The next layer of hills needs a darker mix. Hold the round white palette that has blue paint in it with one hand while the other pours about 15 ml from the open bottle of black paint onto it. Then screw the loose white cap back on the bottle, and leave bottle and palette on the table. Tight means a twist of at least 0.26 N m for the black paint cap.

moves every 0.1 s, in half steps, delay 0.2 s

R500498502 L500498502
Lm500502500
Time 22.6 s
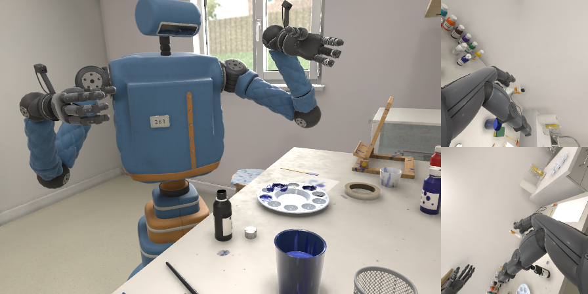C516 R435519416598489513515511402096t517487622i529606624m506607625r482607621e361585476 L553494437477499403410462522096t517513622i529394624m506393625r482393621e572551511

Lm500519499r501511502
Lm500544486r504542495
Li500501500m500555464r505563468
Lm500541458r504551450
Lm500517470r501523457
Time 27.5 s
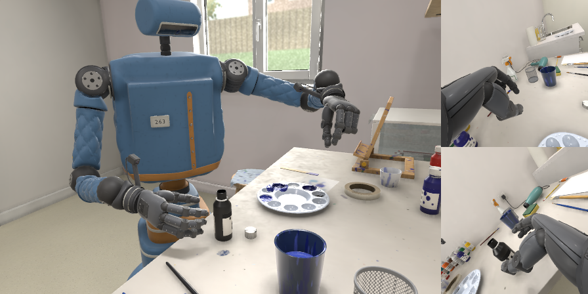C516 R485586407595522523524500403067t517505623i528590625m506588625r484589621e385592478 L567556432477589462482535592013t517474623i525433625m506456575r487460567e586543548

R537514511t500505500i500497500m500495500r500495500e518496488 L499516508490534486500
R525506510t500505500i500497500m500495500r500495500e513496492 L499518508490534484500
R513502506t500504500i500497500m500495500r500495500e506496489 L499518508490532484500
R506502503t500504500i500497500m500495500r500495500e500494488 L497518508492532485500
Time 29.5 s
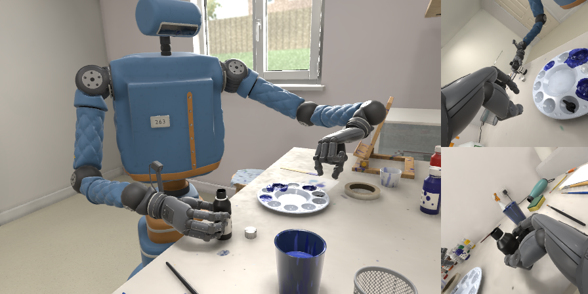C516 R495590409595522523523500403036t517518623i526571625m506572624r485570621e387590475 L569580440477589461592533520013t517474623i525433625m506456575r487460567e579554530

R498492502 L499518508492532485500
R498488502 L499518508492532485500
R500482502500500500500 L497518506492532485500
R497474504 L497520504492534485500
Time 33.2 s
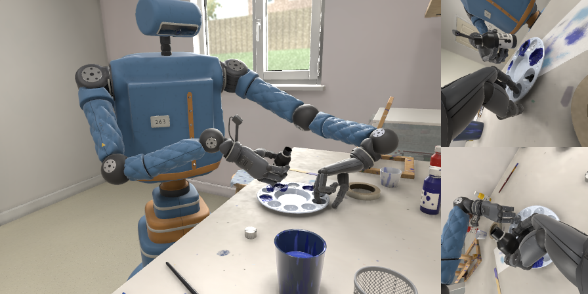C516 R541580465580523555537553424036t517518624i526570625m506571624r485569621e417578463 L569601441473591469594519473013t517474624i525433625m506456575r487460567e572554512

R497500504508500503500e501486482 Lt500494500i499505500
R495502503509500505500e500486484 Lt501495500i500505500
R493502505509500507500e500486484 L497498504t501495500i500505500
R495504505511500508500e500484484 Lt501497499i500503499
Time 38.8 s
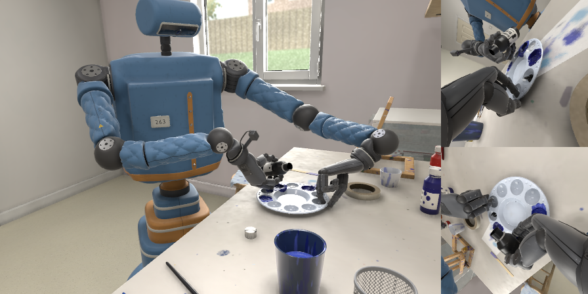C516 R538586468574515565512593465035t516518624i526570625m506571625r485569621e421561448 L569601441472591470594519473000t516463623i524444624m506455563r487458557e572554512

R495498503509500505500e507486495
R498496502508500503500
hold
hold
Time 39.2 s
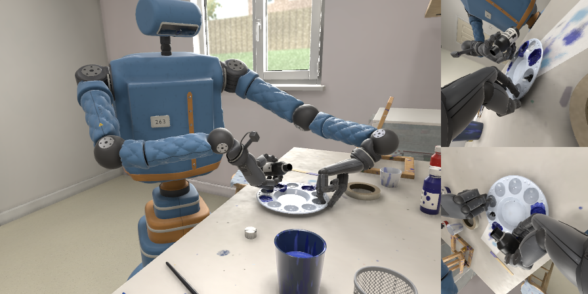C516 R538586468574514566510595469035t516518624i526570625m506571625r485569621e422559447 L569601441472591470594519473000t516463623i524444624m506455563r487458557e572554512

hold
R498498502504500503500
R498498502507500505500e507488495
R498498502
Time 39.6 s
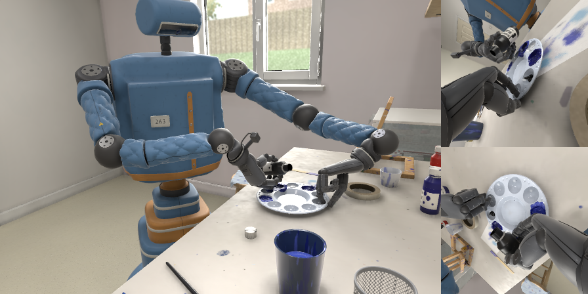C516 R538586468574513566510595471035t516518624i526570625m506571625r485569621e422559448 L569601441472591470594519473000t516463623i524444624m506455563r487458557e572554512

hold
R496498501
hold
hold
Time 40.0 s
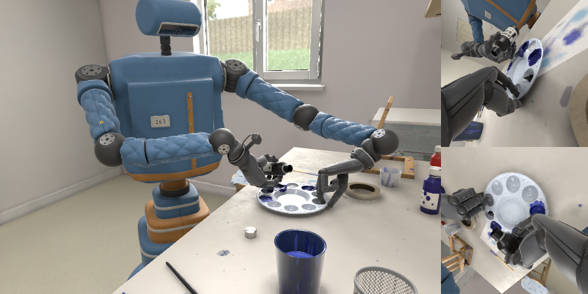C516 R538586468574513567508596473035t516518624i526570625m506571625r485569621e422558447 L569601441472591470594519473000t516463623i524444624m506455563r487458557e572554512

R498498502506500503500
R498498502507500505500e507490497
R498498502506500503500
hold
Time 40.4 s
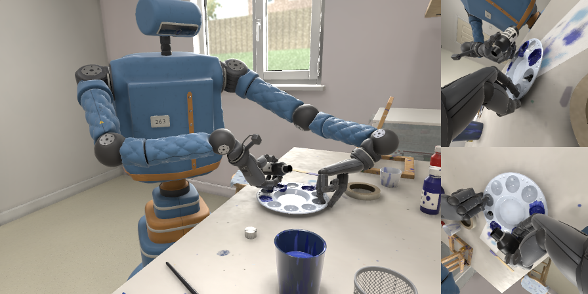C516 R538586468573512567506597476035t516518624i526570625m506571625r485569621e423557446 L569601441472591470594519473000t516463623i524444624m506455563r487458557e572554512

hold
hold
hold
R498498502504500503500e505492497
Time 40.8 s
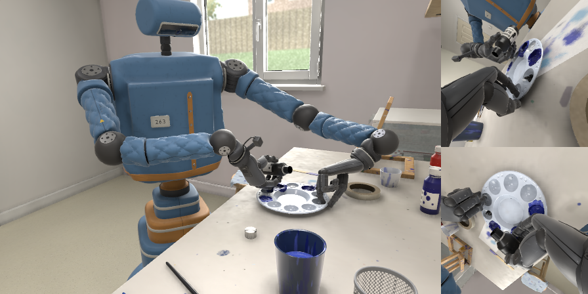C516 R538586468573511567505597477035t516518624i526570625m506571625r485569621e423557446 L569601441472591470594519473000t516463623i524444624m506455563r487458557e572554512

R498498502505500505500e507488495
R498496502504500503500e506492499
hold
hold
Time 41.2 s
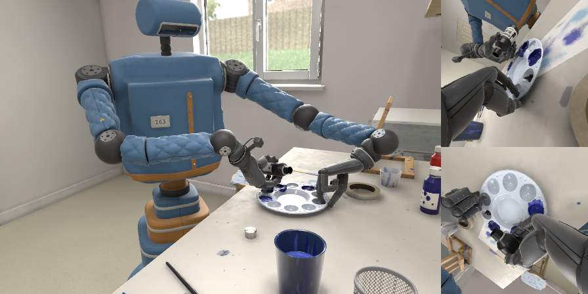C516 R538586469573511567503598480035t516518624i526570625m506571625r485569621e423555445 L569601441472591470594519473000t516463623i524444624m506455563r487458557e572554512

hold
hold
R498498500504500503500
R498498500508500503500e506492499
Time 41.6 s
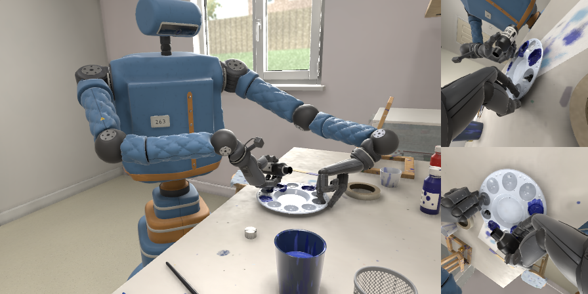C516 R538586469573511567503598480035t516518624i526570625m506571625r485569621e423555445 L569601441472591470594519473000t516463623i524444624m506455563r487458557e572554512

R498498502506500503500
hold
Lt508476489i498521490
hold
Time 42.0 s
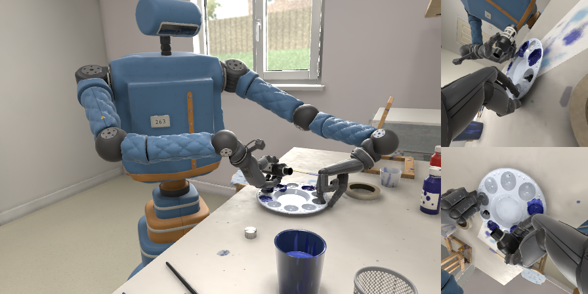C516 R538587468573510568501599484035t516518624i526570625m506571625r485569621e424554445 L569601441472591470594519473000t516463623i524444624m506455563r487458557e572554512

hold
R498496502504500503500
R498496502506500503500e506492499
R498498502504500503500e505492497
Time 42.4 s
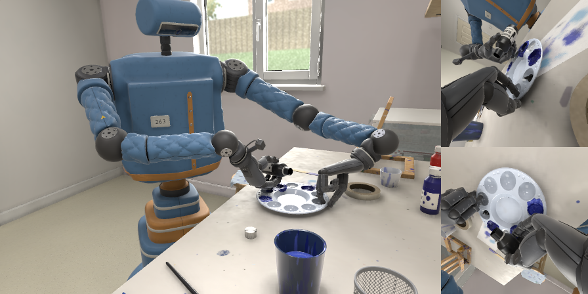C516 R538587468573510568501599484035t516518624i526570625m506571625r485569621e424554445 L569601441473591470594519473000t517462622i524444624m506455563r486458557e572554512

Re502498498
hold
hold
hold
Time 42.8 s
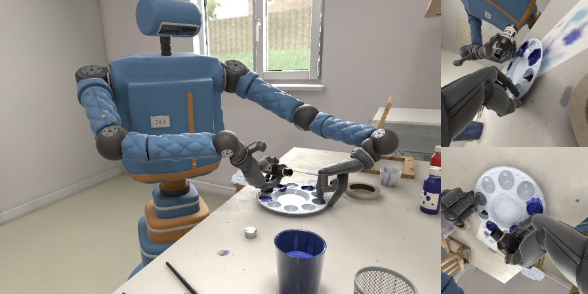C516 R538587468573510568499599487035t516518624i526570625m506571625r485569621e425553445 L569601441473591470594519473000t517462622i524444624m506455563r487458557e572554512

hold
hold
hold
hold
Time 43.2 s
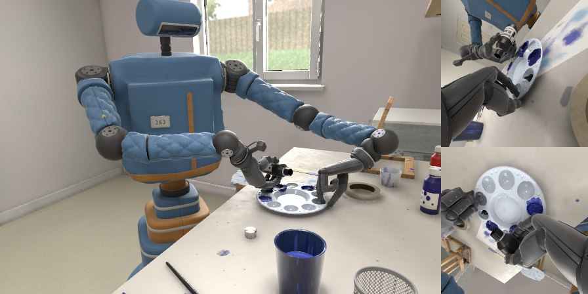C516 R538587468573510568499599487035t516518624i526570625m506571625r485569621e425553445 L569601441473591470594519473000t517462622i524444624m506455563r487458557e572554512

hold
hold
hold
R498496502506500501500
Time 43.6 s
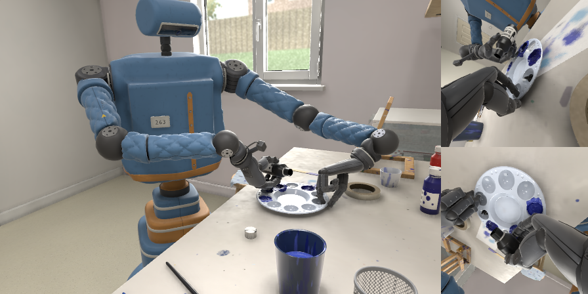C516 R538587468573510568499599487035t516518624i526570625m506571625r485569621e425553445 L569601441473591470594519473000t517462622i524444624m506455563r487458557e572554512

R498496502508500503500e508492501
R498496502506500503500
hold
R496498501
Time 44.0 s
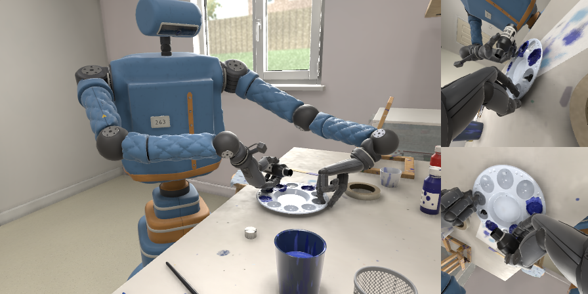C516 R538586468573508568498600490035t516518624i526570625m506571625r485569621e425552445 L569601441473591470594519473000t517462622i524444624m506455563r487458557e572554512

hold
hold
hold
R498498502504500503500
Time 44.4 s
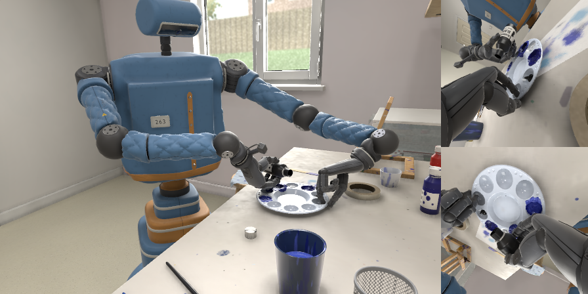C516 R538587468573508568498600491035t516518624i526570625m506571625r485569621e425552445 L569601441473591470594519473000t517462622i524444624m506455563r487458557e572554512

R498498502507500505500e510492501
hold
R498496500
hold
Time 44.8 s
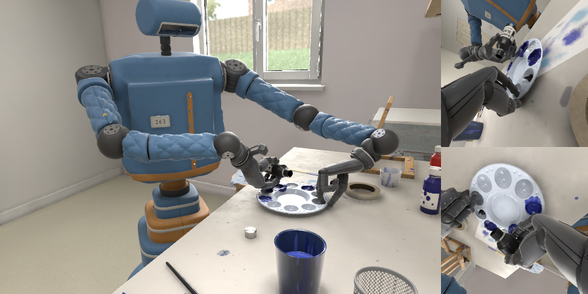C516 R538587468572507569495600494035t516518624i526570625m506571625r485569621e426551444 L569601441473591470594519473000t517462622i524444624m506455563r487458557e572554512

hold
R498496502504500503500
R498496502507500505500e510492501
R498498500506500503500
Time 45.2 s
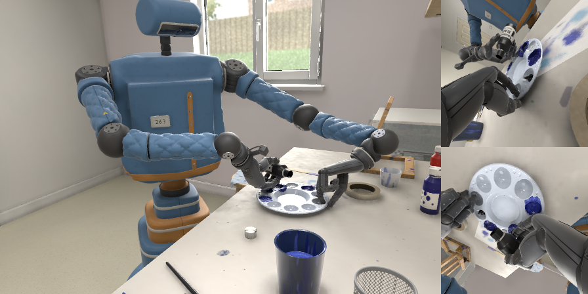C516 R538587468572507569495600495035t516518624i526570625m506571625r485569621e426551445 L569601441473591470594519473000t517462622i524444624m506455563r487458557e572554512

R498498500
Lt506476490
hold
hold
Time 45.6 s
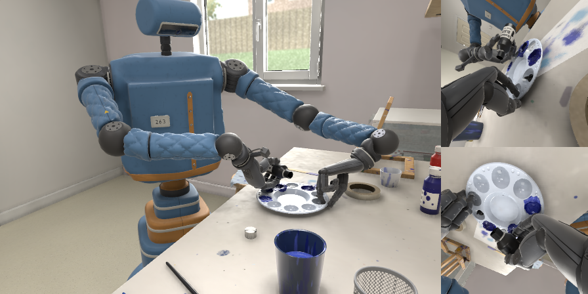C516 R538587468572506569493600498035t516518624i526570625m506571625r485569621e427550445 L569601441473591470594519473000t517462622i524444624m506455563r487458557e572554512

R498496502504500503500
R498496500507500505500 Lt506477490i498520490
R498496500506500503500
Lt506478491i498519491
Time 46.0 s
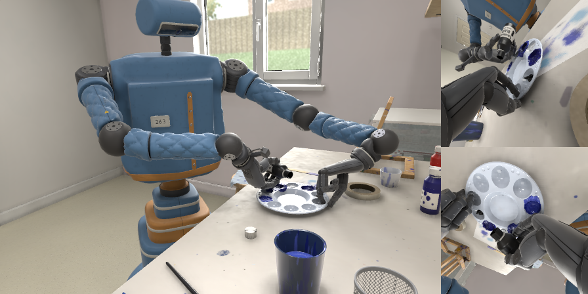C516 R538587468572506569491600500035t516518624i526570625m506571625r485569621e428550445 L569601441473591470594519473000t516463623i524444624m506455563r487458557e572554512

hold
Lt507479491
R498498502
hold
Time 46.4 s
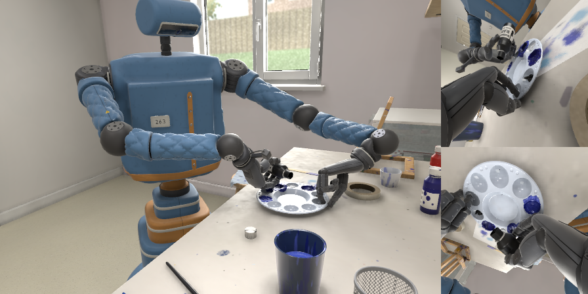C516 R538587468572506569491600502035t516518624i526570625m506571625r485569621e428550445 L569601441473591470594519473000t516463623i524444624m506455563r487458557e572554512

R498498502504500503500
R498496502507500505500e510492501
R498496502508500503500
hold
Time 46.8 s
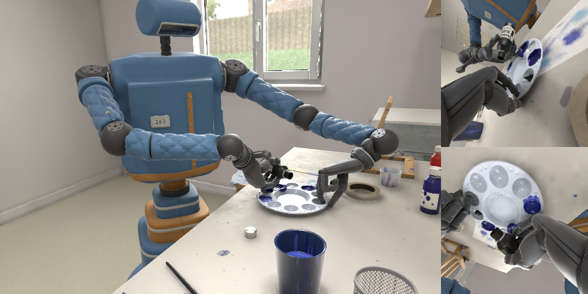C516 R538587468572505569489599504035t516518624i526570625m506571625r485569621e429550445 L569601441473591469594519473000t517463623i524444624m506455563r487458557e572554512

hold
hold
hold
hold
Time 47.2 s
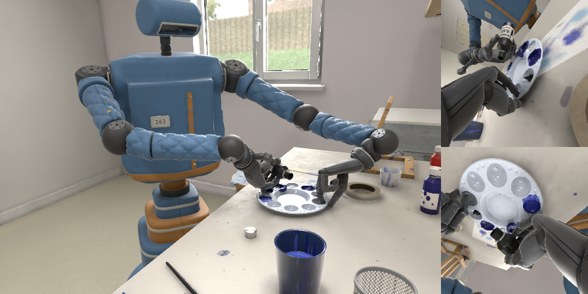C516 R538587468572504569488599506035t516518624i526570625m506571625r485569621e429550445 L569601441473591469594519473000t517463623i524444624m506455563r487458557e572554512

hold
Lt506478491
hold
hold
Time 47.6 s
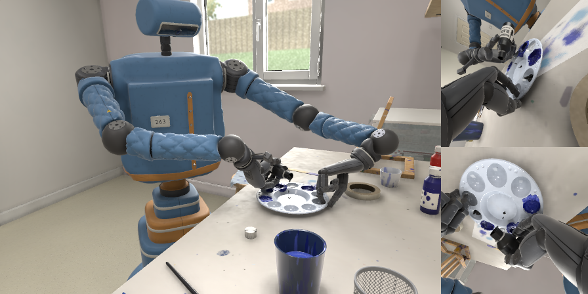C516 R538587468572504569488599506035t516518624i526570625m506571625r485569621e429550445 L569601441473591469594519473000t517463623i524444624m506455563r487458557e572554512

hold
hold
hold
hold
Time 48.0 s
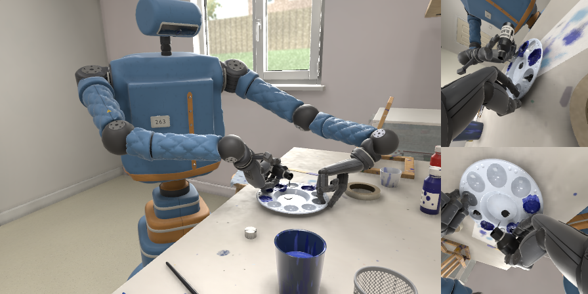C516 R538587468572504569488599506035t516518624i526570625m506571625r485569621e429550445 L569601441473591469594519473000t517463623i524444624m506455563r487458557e572554512

hold
hold
hold
hold
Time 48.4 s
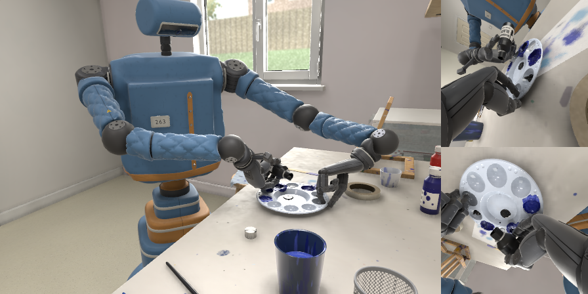C516 R538587468572504569488599506035t516518624i526570625m506571625r485569621e429550445 L569601441473591469594519473000t517463623i524444624m506455563r487458557e572554512

hold
hold
hold
hold
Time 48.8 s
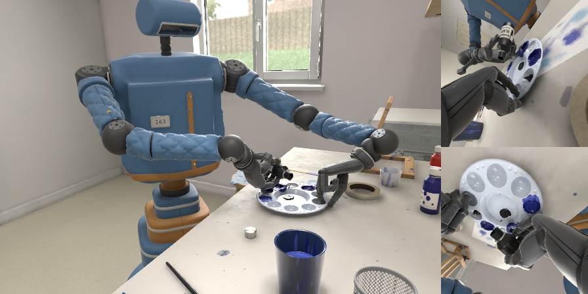C516 R538587468572504569488599506035t516518624i526570625m506571625r485569621e429550445 L569601441473591469594519473000t517463623i524444624m506455563r487458557e572554512

hold
hold
hold
hold
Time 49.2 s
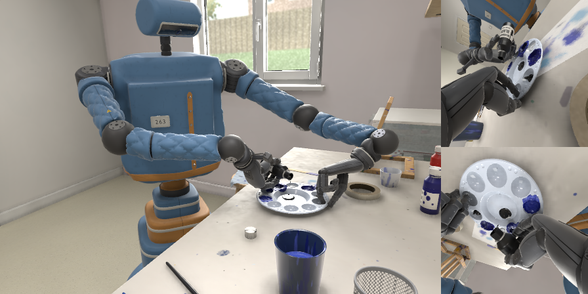C516 R538587468572504569488599506035t516518624i526570625m506571625r485569621e429550445 L569601441473591469594519473000t517463623i524444624m506455563r487458557e572554512

hold
hold
hold
hold
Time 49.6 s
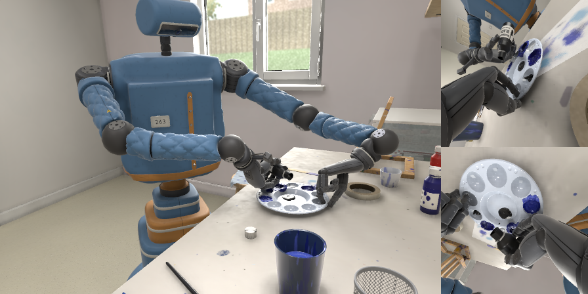C516 R538587468572504569488599506035t516518624i526570625m506571625r485569621e429550445 L569601441473591469594519473000t517463623i524444624m506455563r487458557e572554512

hold
hold
hold
hold
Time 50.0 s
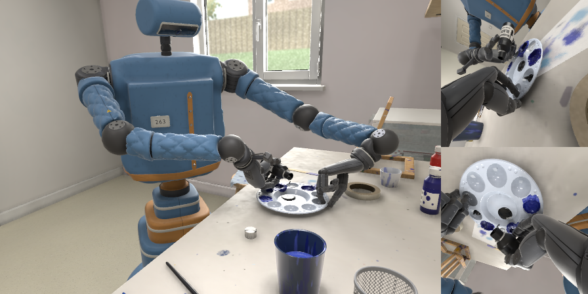C516 R538587468572504569488599506035t516518624i526570625m506571625r485569621e429550445 L569601441473591469594519473000t517463623i524444624m506455563r487458557e572554512

hold
hold
hold
Lt505478491
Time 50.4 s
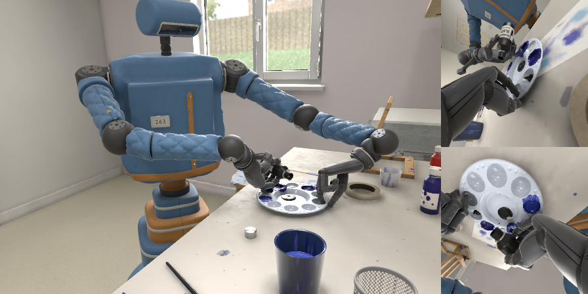C516 R538587468572504569488599506035t516518624i526570625m506571625r485569621e429550445 L569601441473591469594519473000t517463623i524444624m506455563r487458557e572554512

hold
hold
hold
hold
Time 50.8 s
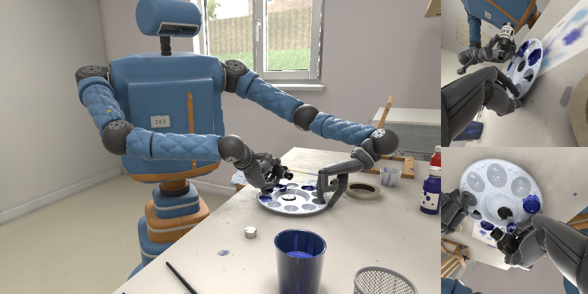C516 R538587468572504569488599506035t516518624i526570625m506571625r485569621e429550445 L569601441473591469594519473000t516463623i524444624m506455563r487458557e572554512

hold
hold
hold
hold
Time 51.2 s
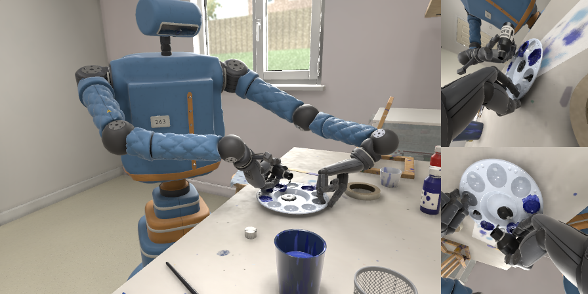C516 R538587468572504569488599506035t516518624i526570625m506571625r485569621e429550445 L569601441473591469594519473000t516463623i524444624m506455563r487458557e572554512

hold
hold
hold
hold
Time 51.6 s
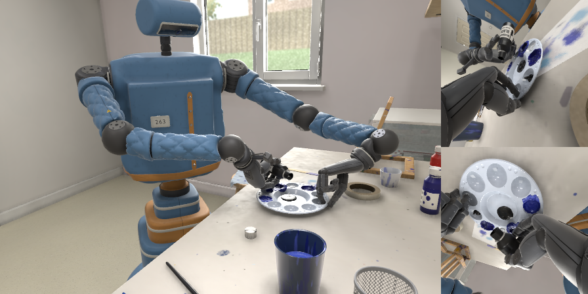C516 R538587468572504569488599506035t516518624i526570625m506571625r485569621e429550445 L569601441473591469594519473000t516463623i524444624m506455563r487458557e572554512

hold
hold
hold
hold
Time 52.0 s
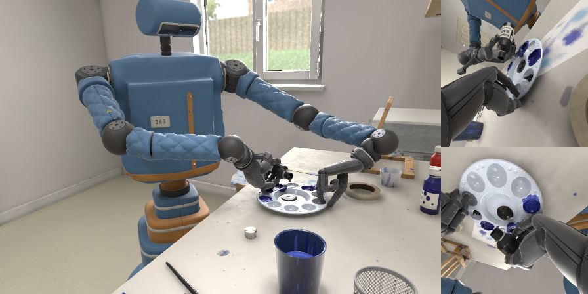C516 R538587468572504569488599506035t516518624i526570625m506571625r485569621e429550445 L569601441473591469594519473000t516463623i524444624m506455563r487458557e572554512

hold
hold
hold
hold
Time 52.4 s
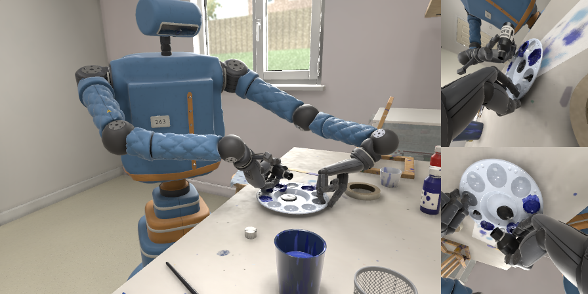C516 R538587468572504569488599506035t516518624i526570625m506571625r485569621e429550445 L569601441473591469594519473000t516463623i524444624m506455563r487458557e572554512

hold
hold
hold
hold
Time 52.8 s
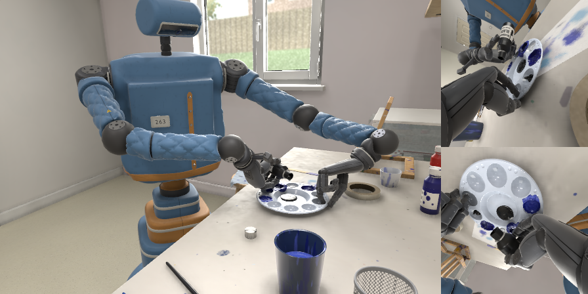C516 R538587468572504569488599506035t516518624i526570625m506571625r485569621e429550445 L569601441473591469594519473000t516463623i524444624m506455563r487458557e572554512

hold
hold
hold
hold
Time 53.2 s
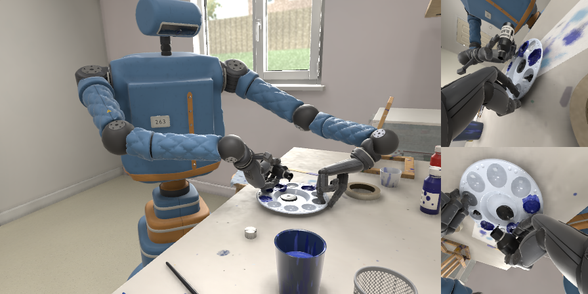C516 R538587468572504569488599506035t516518624i526570625m506571625r485569621e429550445 L569601441473591469594519473000t516463623i524444624m506455563r487458557e572554512

Lt507478491i499518492
hold
hold
hold
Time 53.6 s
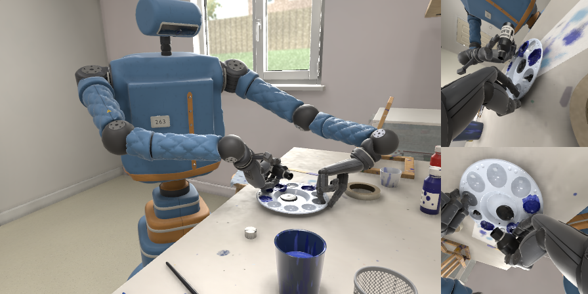C516 R538587468572504569488599506035t516518624i526570625m506571625r485569621e429550445 L569601441473591469594519473000t516463623i524444624m506455563r487458557e572554512

hold
hold
hold
Lt506479491
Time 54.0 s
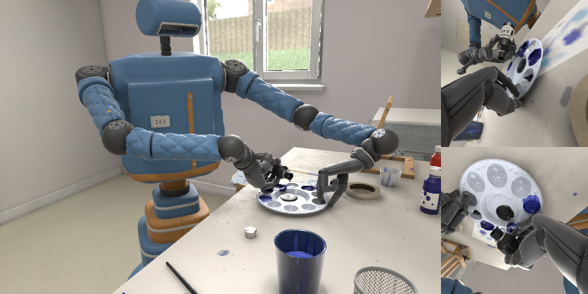C516 R538587468572504569488599506035t516518624i526570625m506571625r485569621e429550445 L569601441473591469594519473000t516463623i524444624m506455563r487458557e572554512

hold
hold
hold
hold
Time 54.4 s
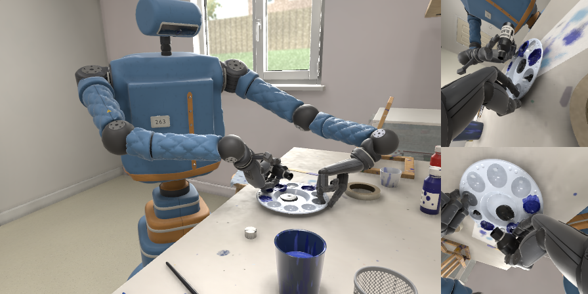C516 R538587468572504569488599506035t516518624i526570625m506571625r485569621e429550445 L569601441473591469594519473000t516463623i524444624m506455563r487458557e572554512

hold
hold
hold
hold
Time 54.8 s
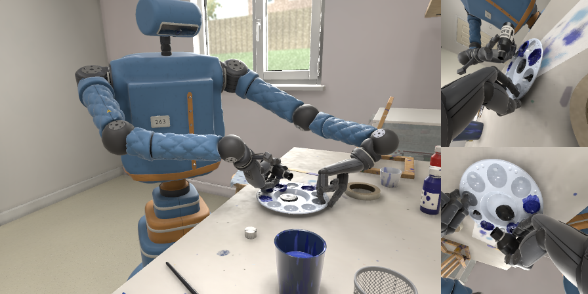C516 R538587468572504569488599506035t516518624i526570625m506571625r485569621e429550445 L569601441473591469594519473000t516463623i524444624m506455563r487458557e572554512

hold
hold
hold
hold
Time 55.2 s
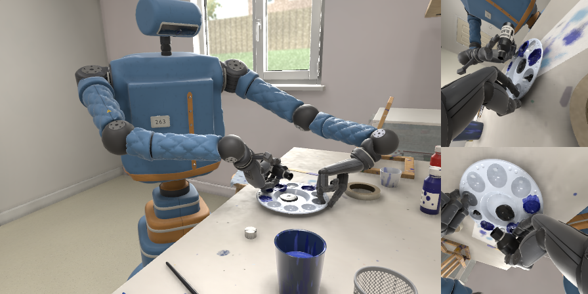C516 R538587468572504569488599506035t516518624i526570625m506571625r485569621e429550445 L569601441473591469594519473000t516463623i524444624m506455563r487458557e572554512

hold
hold
hold
hold
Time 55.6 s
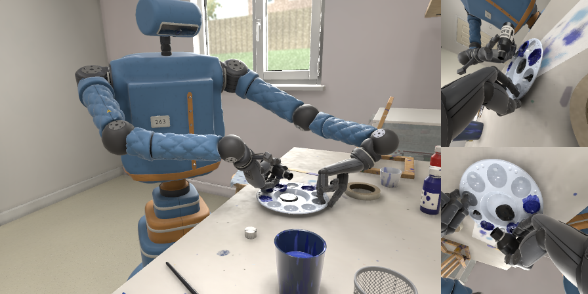C516 R538587468572504569488599506035t516518624i526570625m506571625r485569621e429550445 L569601441473591469594519473000t516463623i524444624m506455563r487458557e572554512

hold
hold
hold
hold
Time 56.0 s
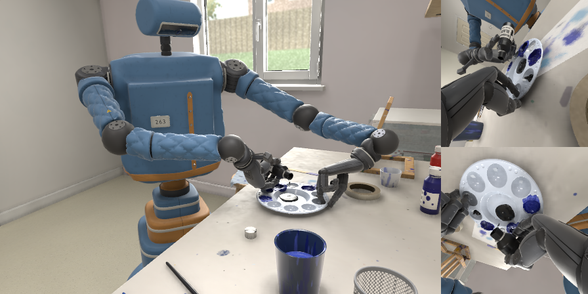C516 R538587468572504569488599506035t516518624i526570625m506571625r485569621e429550445 L569601441473591469594519473000t516463623i524444624m506455563r487458557e572554512

hold
hold
hold
hold
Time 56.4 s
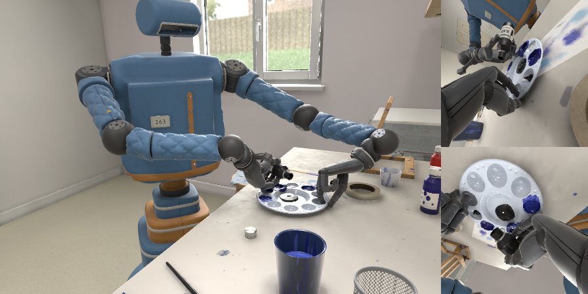C516 R538587468572504569488599506035t516518624i526570625m506571625r485569621e429550445 L569601441473591469594519473000t516463623i524444624m506455563r487458557e572554512

R498496500
R498496498502500502500
R498498498
R500498498502500500500
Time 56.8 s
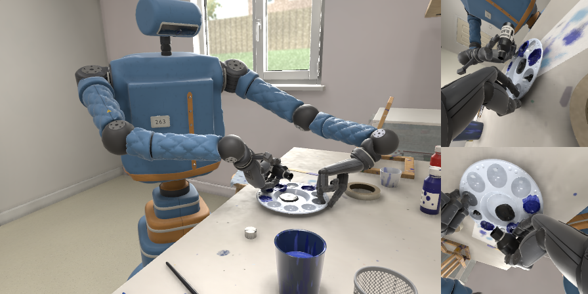C516 R538587468572504569488599507035t516518624i526570625m506571625r485569621e429549445 L569601441473591469594519473000t516463623i524444624m506455563r487458557e572554512

R500496500502500500500
R498496502
hold
hold
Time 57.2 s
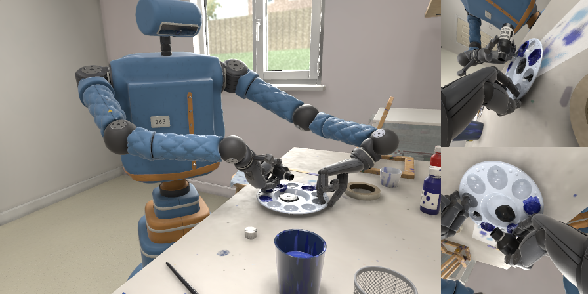C516 R539587467572504569487599508035t516518624i526570625m506571625r485569621e430549446 L569601441473591469594519473000t516463623i524444624m506455563r487458557e572554512

hold
R498496500502500500500
hold
R500496500502500502500
